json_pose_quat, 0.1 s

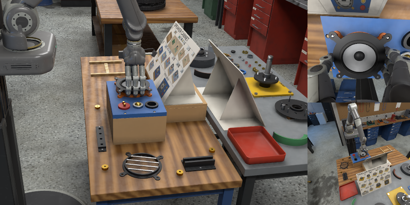R 488 111 977, 0 0 -100, 1 -100 0, 145, tips 0 -83 177, 30 78 179, 0 85 177, -30 79 178. Base. Camera 293 -1406 1694, 17 87 -47, 99 -17 5
{"arm": {"position": [0.488, 0.111, 0.977], "rotation": [0.001, 1.000, 0.004, -0.001], "gripper": 0.145, "thumb": [0.000, -0.083, 0.177], "index": [0.030, 0.078, 0.179], "middle": [0.000, 0.085, 0.177], "ring": [-0.030, 0.079, 0.178]}, "base": [0.000, 0.000, 0.000]}

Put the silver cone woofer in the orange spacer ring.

{"arm": {"rotation": [0.002, 1.000, 0.004, 0.000], "gripper": 0.130, "thumb": [0.000, -0.034, 0.179], "index": [0.030, 0.057, 0.182], "middle": [0.000, 0.052, 0.183], "ring": [-0.030, 0.054, 0.182]}}
